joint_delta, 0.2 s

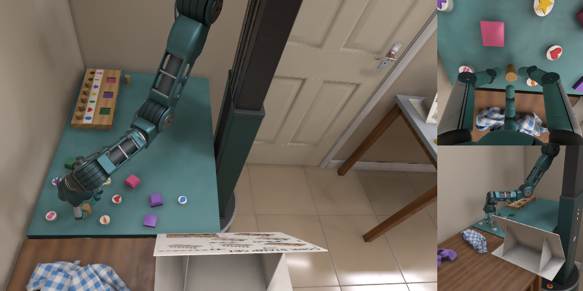R joints -58 29 69 -40 -91 -102, 389 360 51, 0 -1 -100, -92 40 -1, 35, tips 0 -26 152, 22 13 153, -23 13 153. Torso joints 709. Base. Camera 129 788 919, -16 -62 -77, -99 5 16

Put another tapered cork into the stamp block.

R501499480500517513491t500501500i497498499m503498499 B500500500
